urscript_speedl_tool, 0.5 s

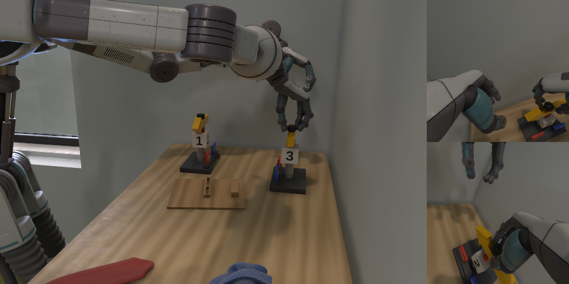R 270 339 1327, 0 100 -2, 93 1 36, 35, tips 21 30 154, 34 86 155, 9 85 154. L 317 241 1513, -8 93 -36, -98 0 21, 41, tips 21 -28 153, 30 -88 154, 6 -89 154. Base. Camera 549, 0 29 96, 100 0 0

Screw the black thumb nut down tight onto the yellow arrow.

speedl(in_tool([-0.001, 0.000, 0.000, 0.00, -0.01, -1.16]), a=5) # right
rq_move(180) # right
set_thumb([0.000, 0.000, 0.000]) # right
set_index([0.000, 0.000, 0.000]) # right
set_middle([0.000, 0.000, 0.000]) # right
speedl(in_tool([0.000, 0.000, 0.000, 0.00, 0.00, 0.00]), a=5) # left
rq_move(168) # left
set_thumb([0.000, 0.000, 0.000]) # left
set_index([0.000, 0.000, 0.000]) # left
set_middle([0.000, 0.000, 0.000]) # left
set_base([0.000, 0.000, 0.000])
